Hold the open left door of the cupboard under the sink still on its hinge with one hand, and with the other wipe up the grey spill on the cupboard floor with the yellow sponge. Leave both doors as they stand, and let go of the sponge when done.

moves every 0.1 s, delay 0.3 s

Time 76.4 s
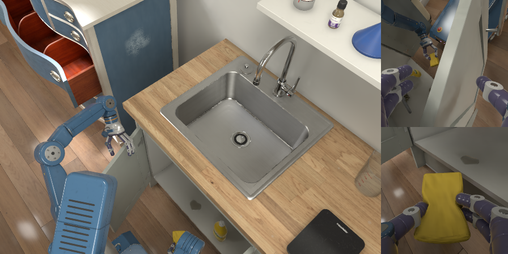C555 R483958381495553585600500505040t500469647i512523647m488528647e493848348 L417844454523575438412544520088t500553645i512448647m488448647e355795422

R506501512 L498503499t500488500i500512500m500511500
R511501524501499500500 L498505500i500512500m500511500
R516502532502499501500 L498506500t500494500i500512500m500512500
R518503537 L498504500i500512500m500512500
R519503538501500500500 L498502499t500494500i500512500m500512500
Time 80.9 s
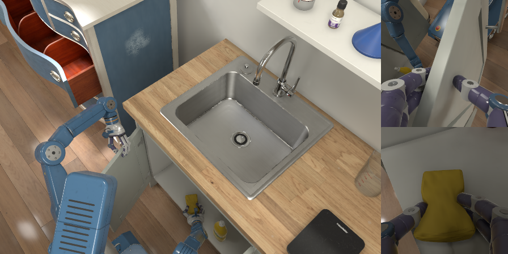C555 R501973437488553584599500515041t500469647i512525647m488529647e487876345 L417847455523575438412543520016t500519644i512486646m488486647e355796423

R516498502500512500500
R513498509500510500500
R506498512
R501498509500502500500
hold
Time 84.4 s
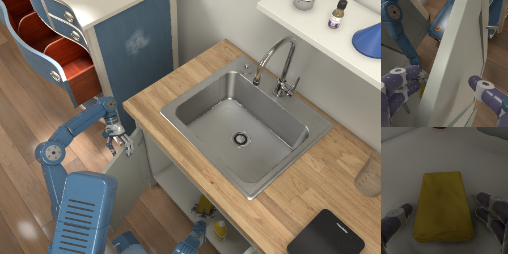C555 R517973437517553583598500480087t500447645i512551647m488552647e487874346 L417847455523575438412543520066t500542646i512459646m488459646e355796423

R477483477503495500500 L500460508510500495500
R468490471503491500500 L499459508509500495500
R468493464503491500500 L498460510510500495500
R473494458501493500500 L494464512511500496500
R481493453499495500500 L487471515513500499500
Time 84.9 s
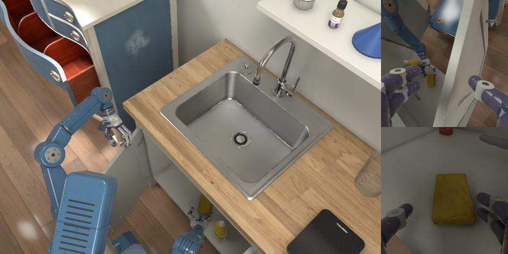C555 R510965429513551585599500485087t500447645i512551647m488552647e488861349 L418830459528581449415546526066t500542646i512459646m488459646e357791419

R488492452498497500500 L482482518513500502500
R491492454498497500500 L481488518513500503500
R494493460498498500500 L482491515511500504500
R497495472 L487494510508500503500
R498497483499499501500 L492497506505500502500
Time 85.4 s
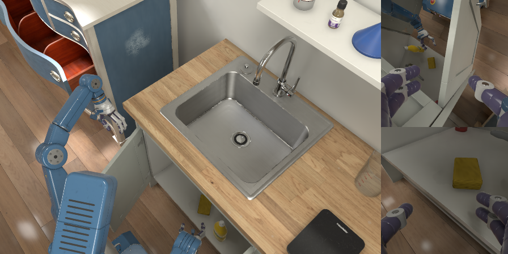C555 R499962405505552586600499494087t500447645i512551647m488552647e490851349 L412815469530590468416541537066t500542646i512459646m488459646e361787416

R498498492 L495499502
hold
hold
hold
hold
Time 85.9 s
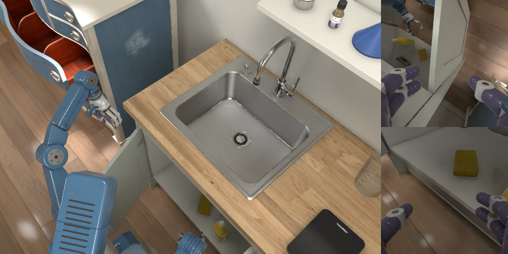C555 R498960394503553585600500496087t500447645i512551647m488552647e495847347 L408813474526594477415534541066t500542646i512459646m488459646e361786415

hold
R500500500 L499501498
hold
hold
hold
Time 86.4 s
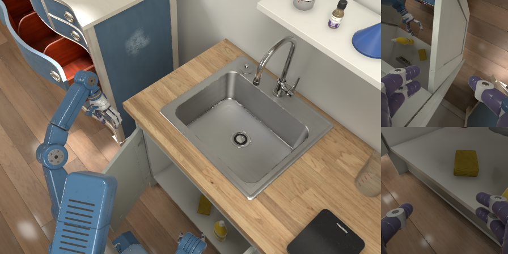C555 R498960394503553585600500496087t500447645i512551647m488552647e495847347 L408813474526594477415533541066t500542646i512459646m488459646e361786415

hold
hold
hold
hold
hold
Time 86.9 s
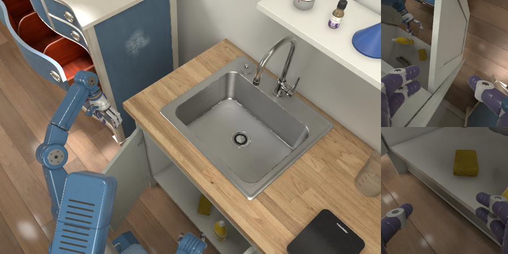C555 R499960394503553585600500496087t500447645i512551647m488552647e495848346 L408813474526594477415533541066t500542646i512459646m488459646e361786415

hold
hold
hold
hold
hold
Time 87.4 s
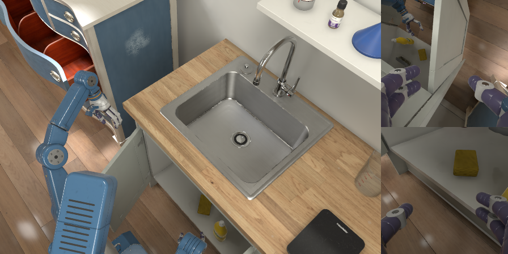C555 R499960394503553585600500496087t500447645i512551647m488552647e495848346 L408813474526594477415533541066t500542646i512459646m488459646e361786415

hold
hold
hold
hold
hold
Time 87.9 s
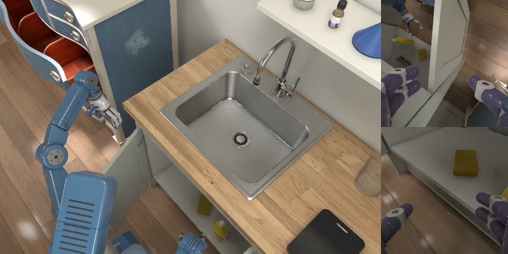C555 R499960394503553585600500496087t500447645i512551647m488552647e495848346 L408813474526594477415533541066t500542646i512459646m488459646e361786415

done
